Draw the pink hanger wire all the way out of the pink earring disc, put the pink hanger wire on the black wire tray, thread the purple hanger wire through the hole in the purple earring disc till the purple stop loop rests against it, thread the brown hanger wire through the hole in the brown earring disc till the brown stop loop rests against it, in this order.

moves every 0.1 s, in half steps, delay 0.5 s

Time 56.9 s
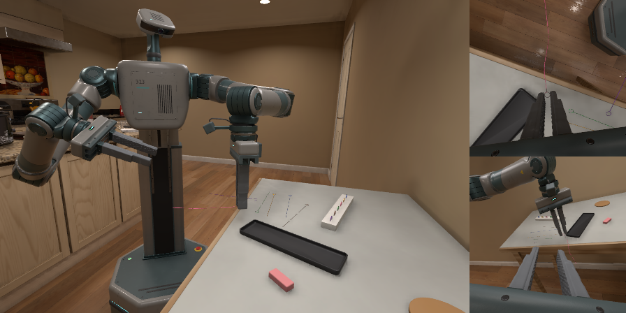C512 R445530406594532507495535406036e329556448 L508564394500600498468502595011e541495475

L511498486500432500500
L509498486500432500500
L509498488500434500500
L509498488500434500500
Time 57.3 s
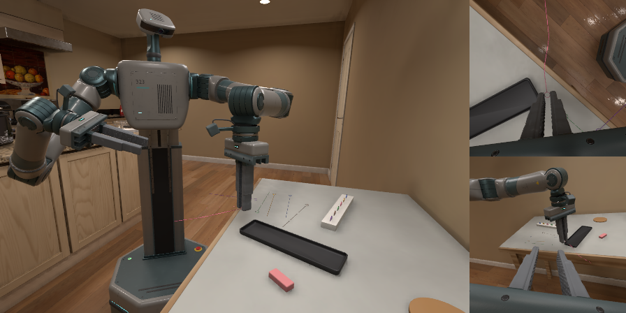C512 R442527406595529506497529404036e326556449 L510564392501600498440502580011e540496473

L509498488500434500500
L509498488500434500500
L509498488500434500500
L509498488500434500500
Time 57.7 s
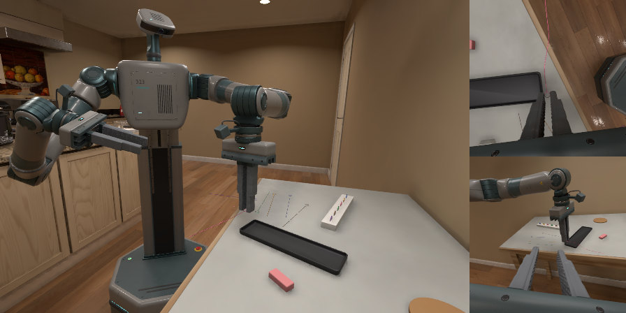C512 R442527406596529506497529404036e326556449 L511564390501600499415502552011e538496472

L509498488500432500500
L509498488500432500500
L509496488500432500500
L509496488500434500500
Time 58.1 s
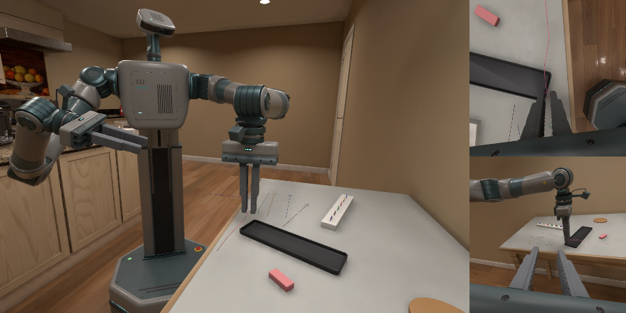C512 R442527406596529506497529404036e326556449 L513564388501600500402501518011e536497470

L509498486498434500500
L509498486498434500500
L509498488498434500500
L509498488500434500500
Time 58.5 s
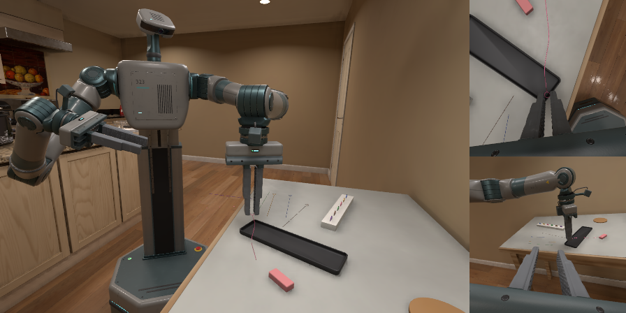C512 R442527406596529506497529404036e326556449 L514564386501600501402501481011e534497469

L509498488500436500500
L508498490500440500500
L506500492500450500500
L504506494498464500500
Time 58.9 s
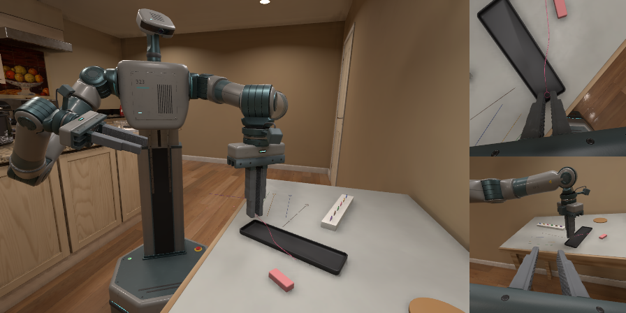C512 R442527406596529506497529404036e326556449 L516564383500600500415500447011e532497467

L502508498498478500500
hold
L500502502500496500500
hold
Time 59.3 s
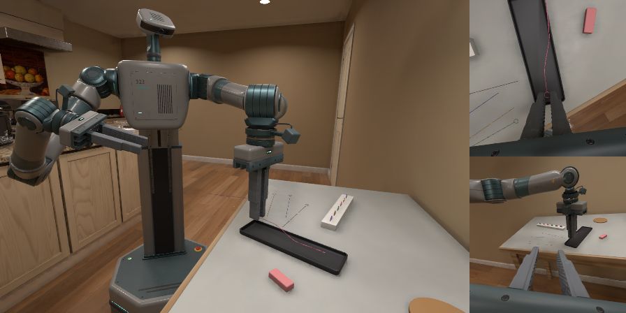C512 R442527406596529506497529404036e326556449 L517564381500600501440500420011e530497466

hold
hold
L500510502498498498500
L502522502496494496500
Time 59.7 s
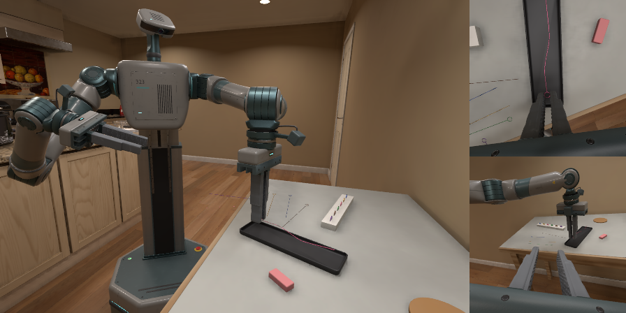C512 R442527406596529506497529404036e326556449 L518565381500600500446500416011e530498466

L502532504
L502534504
L500528504
L500520502
L498512502
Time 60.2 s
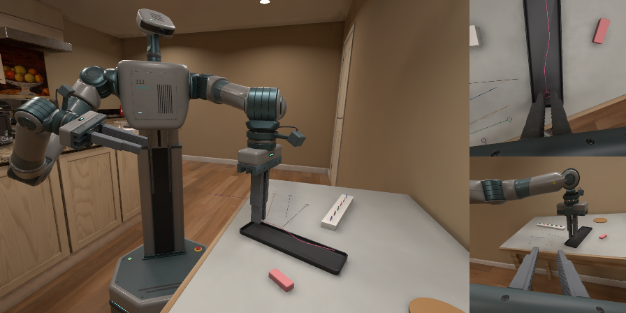C512 R442527406596529506497529404036e326556449 L518566381500600500446500416011e529499466

L498506502
hold
hold
hold
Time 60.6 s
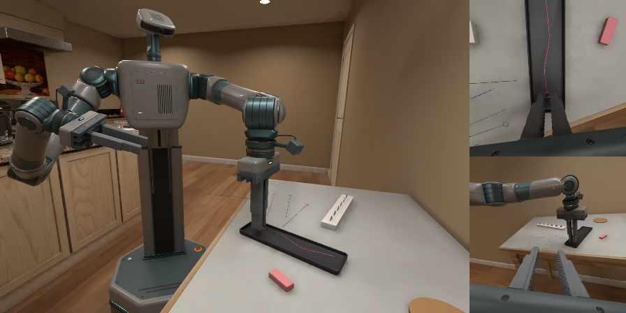C512 R442527406596529506497529404036e326556449 L518572381502600499448500415011e529502466

L500498502500500500510
L500498502500500500506
hold
hold
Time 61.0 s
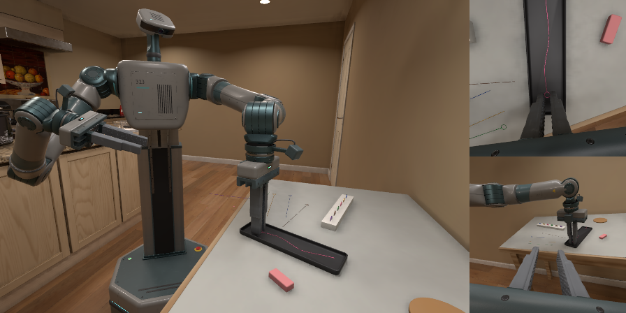C512 R442527406596529506497529404036e326556449 L518573381502600499448500415011e529502466

hold
hold
hold
L500494504
L500488504
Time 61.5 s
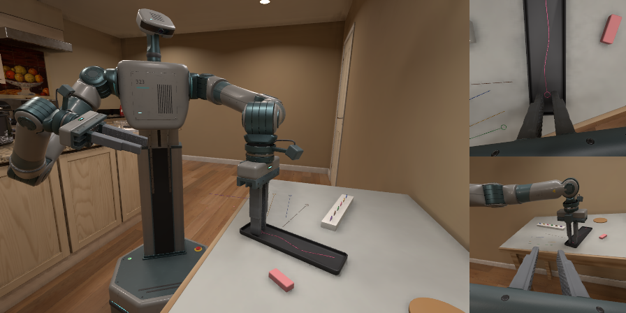C512 R442527406596529506497529404036e326556449 L518573381502600499448500415017e529502466

L500482504
L498480502
hold
hold
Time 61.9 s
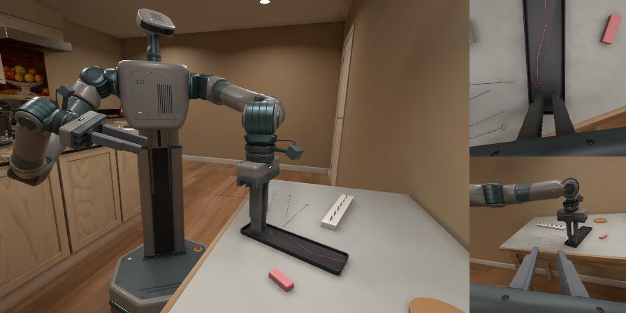C512 R442527406596529506497529404036e326556449 L518573381502600499448500415017e529502466

hold
hold
hold
L504482504
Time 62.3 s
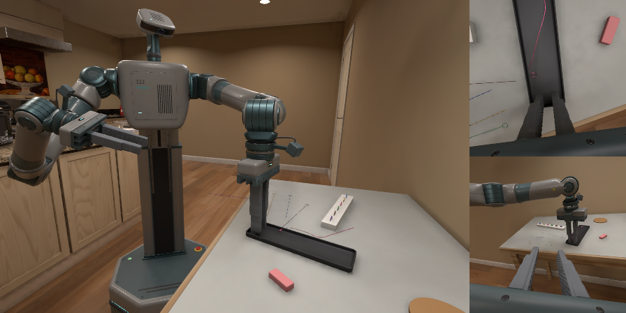C512 R442527406596529506497529404036e326556449 L518571381502600499448500415017e530501466

L510470508498504498500
L527468519494512494500
L547478532491522488500
L564488543487528483500
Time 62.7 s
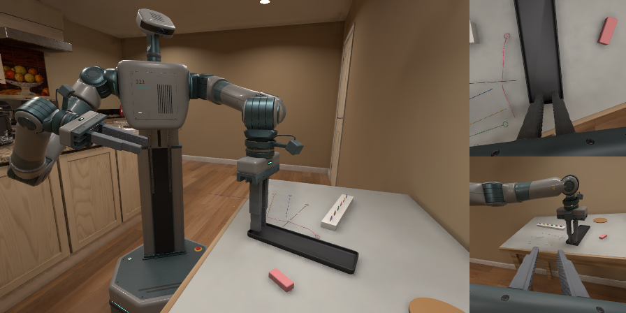C512 R442527406596529506497529404036e326556449 L518570381502600499448500415017e529501466

L572496547485532483500
L574500548485534483500
L570500545485532483500
L556500537489526487500
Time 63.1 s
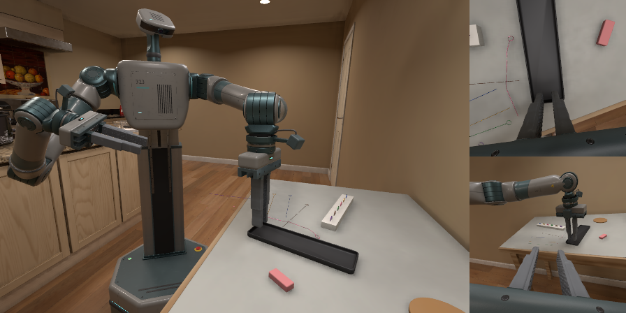C512 R442527406596529506497529404036e326556449 L520567382504600497445500417017e534499469

L541498528490520490500
L523498517
hold
hold
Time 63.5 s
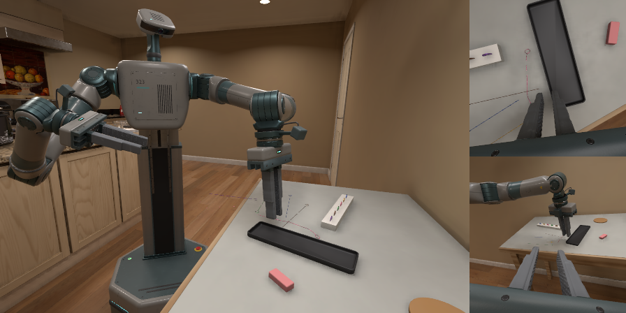C512 R442526406596529506497529404036e326556449 L533566390513598487430499429017e546500481

hold
hold
L504502496502500502497
L509506488504498502500
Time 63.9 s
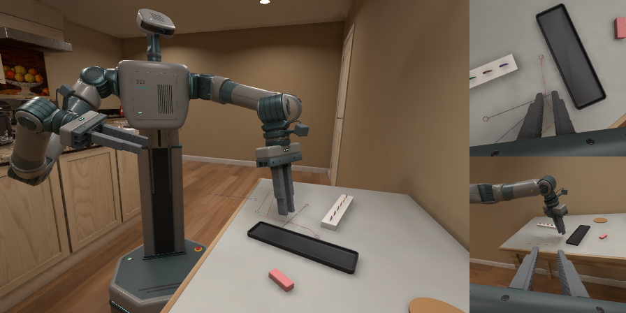C512 R442527406596529506497529404036e326556449 L538566393516597481424500435017e551500488

L515510481506498504497
L519514475506498504500
L519518479504498504497
L513520483
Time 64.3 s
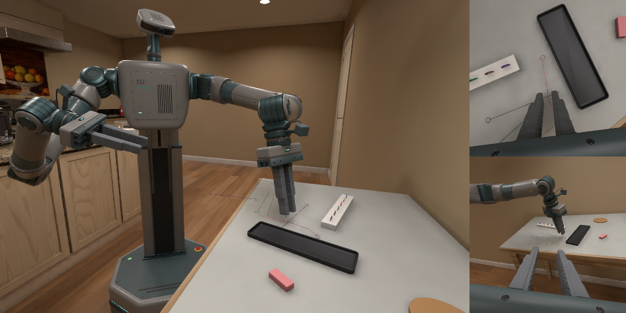C512 R442527406596529506497529404036e326556449 L538567393516597482424500435014e551500488

L508520492502500502503
L504518496
L500512500
hold
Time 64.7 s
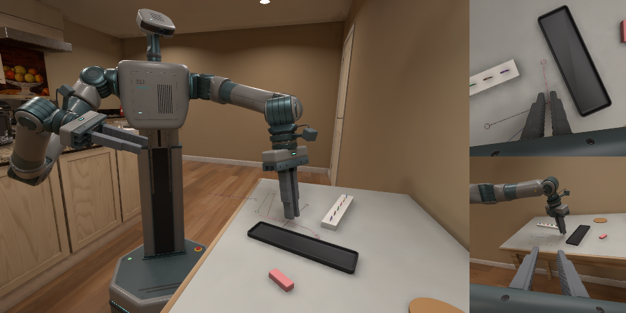C512 R442527406596529506497529404036e326556449 L541569389513598485424500435006e548500484

hold
L500498502
hold
hold
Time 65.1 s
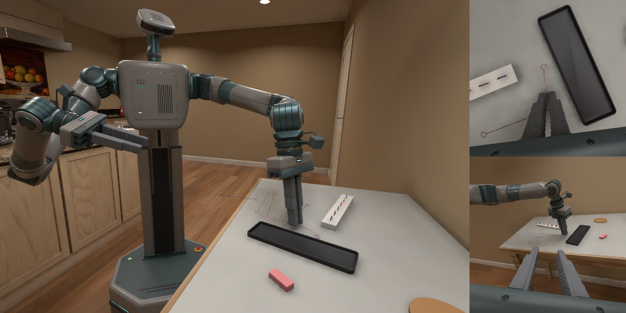C512 R442527406596529506497529404036e326556449 L542572388512598486424500435008e547501482

hold
L500498502500500500497
hold
L498498502500500500497
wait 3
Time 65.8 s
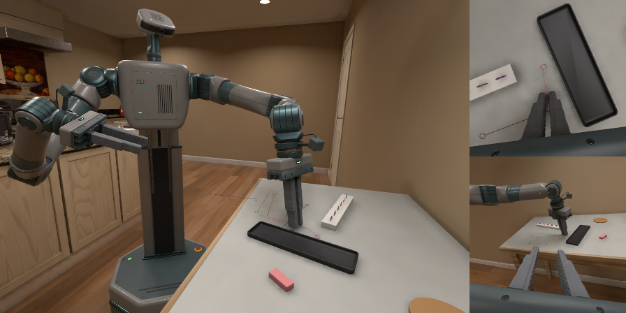C512 R442527406596529506497529404036e326556449 L542573388512598486424500435008e546501482

L498490502
L500484502
L500470502
L498462498
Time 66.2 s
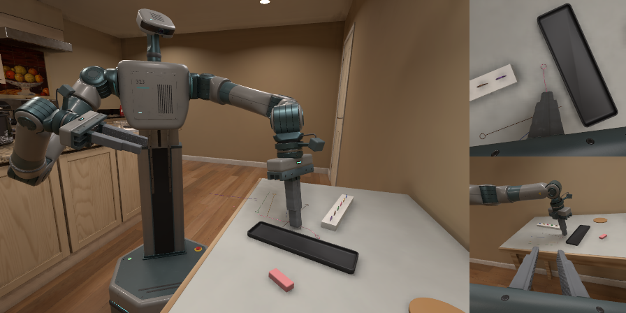C512 R442527406596529506497529404036e326556449 L542573388512598486424500435000e546502482

L497462482500498500500
L494470462500496500500
L493480444500494500500
L493490436500494498500
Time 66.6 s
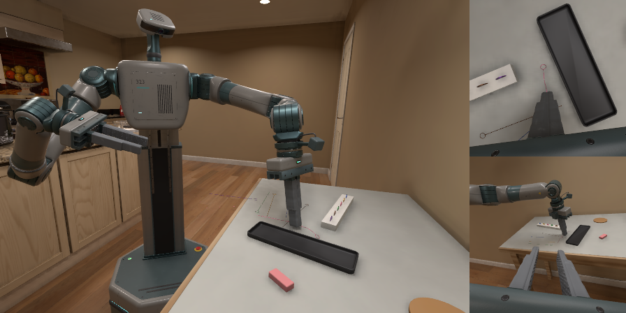C512 R442527406596529506497529404036e326556449 L542572388512598486424500435000e547501482

L493494432500494498500
L493496432498494498500
L495502440498494500500
L494510452
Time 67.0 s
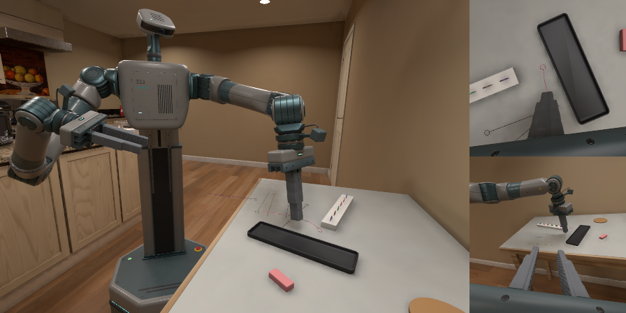C512 R442526406596529506497529404036e326556449 L542567384512598486425500434000e543498478

L497518470
L497518484498498498500
L498514496
hold
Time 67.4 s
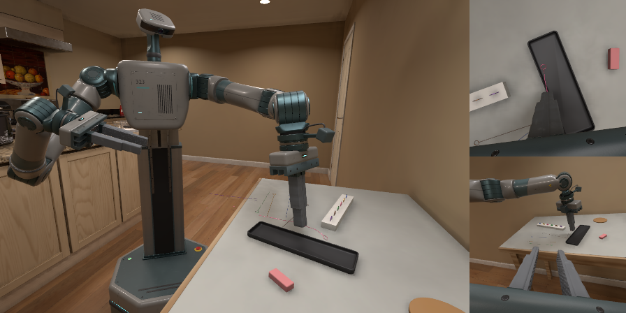C512 R442527406596529506497529404036e326556449 L541566373513598487427500431000e532496467

hold
hold
hold
hold
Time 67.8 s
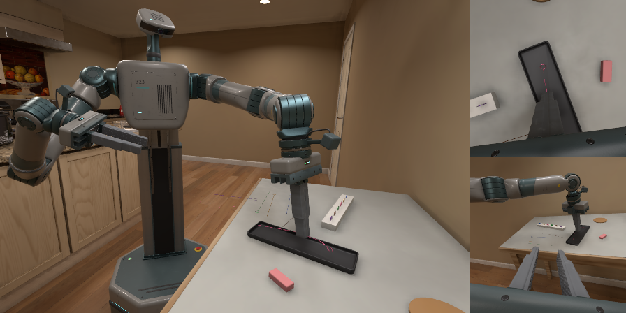C512 R442527406596529506497529404036e326556449 L541569368513598487429500430000e525496462

hold
hold
L500496506
hold
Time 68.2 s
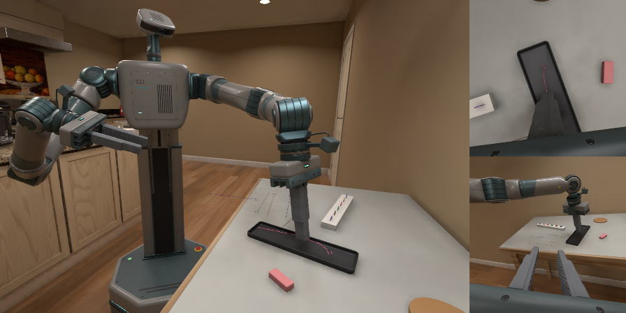C512 R442527406596529506497529404036e326556449 L541570368513598487429500430000e525497462

hold
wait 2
L498502502
L498506502
L498510502
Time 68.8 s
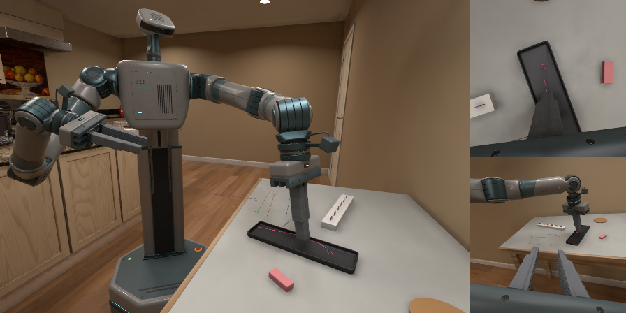C512 R442527406596529506497529404036e326556449 L541569368513598487429500430000e526497462

L500508504
L500506504
hold
L498500504
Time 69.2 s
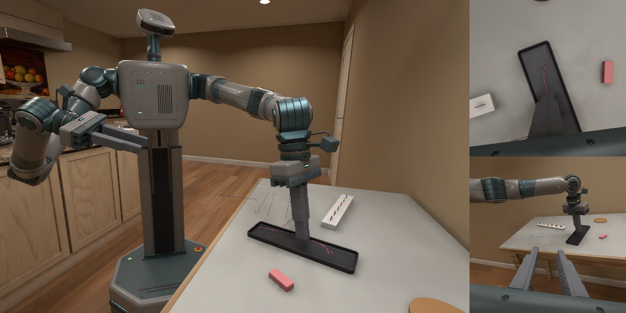C512 R442527406596529506497529404036e326556449 L541570368513598486429500430000e525497462

L498500504
hold
hold
hold
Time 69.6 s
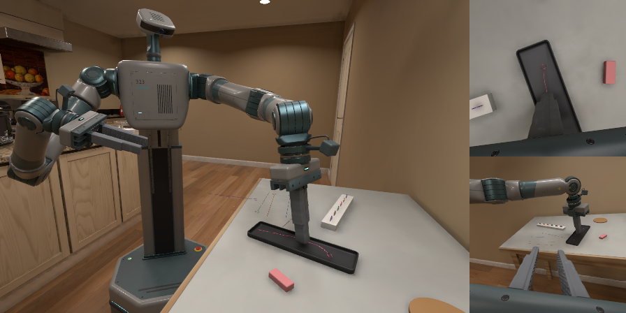C512 R442527406596529506497529404036e326556449 L541571368513598487429500430000e525498462

hold
hold
hold
hold
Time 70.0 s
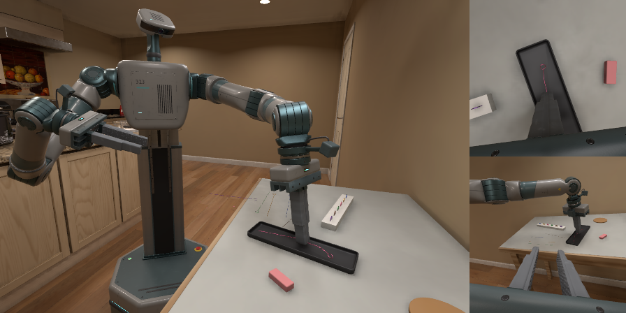C512 R442527406596529506497529404036e326556449 L541572368513598487429500430000e525498462

hold
hold
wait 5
L498498504500500500510
L498498504500500500509
